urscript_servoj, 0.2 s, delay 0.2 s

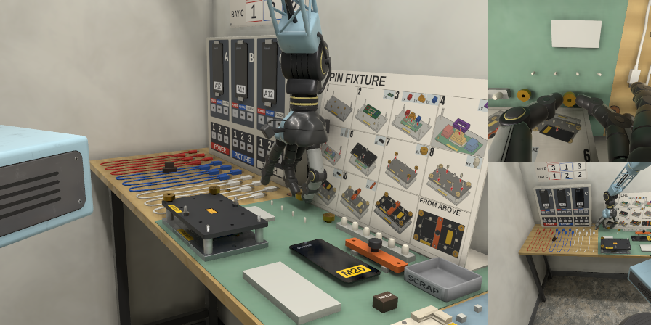R joints 14 51 13 91 -15 40 -52, 790 -64 45, 0 0 -100, 52 85 0, 20, tips 0 -23 175, 30 106 170, 0 20 177, -30 106 171. Torso joints 515. Base. Camera -136 -481 350, 83 51 -23, 52 -85 0
servoj([0.2409, 0.8956, 0.2227, 1.5882, -0.2687, 0.6910, -0.9089])
rq_move(222)
set_thumb([0.000, -0.023, 0.175])
set_index([0.030, 0.106, 0.170])
set_middle([0.000, 0.020, 0.177])
set_ring([-0.030, 0.106, 0.171])
set_torso([0.515])
set_base([0.000, 0.000, 0.0000])

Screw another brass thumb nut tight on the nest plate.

servoj([0.2411, 0.7385, 0.1780, 1.7634, -0.1852, 0.6648, -0.7233])
rq_move(247)
set_thumb([0.000, -0.017, 0.173])
set_index([0.030, 0.097, 0.176])
set_middle([0.000, 0.010, 0.174])
set_ring([-0.030, 0.100, 0.174])
